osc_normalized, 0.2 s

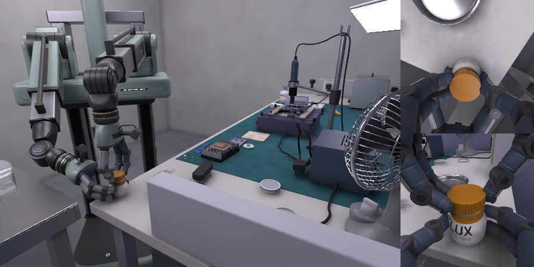R 574 107 824, 44 84 -30, 89 -46 1, 39, tips 0 -29 145, 12 27 146, -12 29 146. L 579 110 865, -2 1 -100, 93 -37 -3, 30, tips 0 23 144, 12 -24 146, -12 -24 146. Camera 1202 224 1174, -93 17 -32, 19 98 -2

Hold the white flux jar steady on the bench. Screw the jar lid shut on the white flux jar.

[0.000, 0.000, 0.000, 0.000, 0.000, 0.000, 0.61, 0.000, 0.000, 0.000, 0.000, 0.000, 0.000, 0.000, 0.000, 0.000, -0.004, -0.006, 0.002, 0.002, 0.002, -0.434, 0.77, 0.000, 0.000, 0.000, 0.000, 0.000, 0.000, 0.000, 0.000, 0.000]
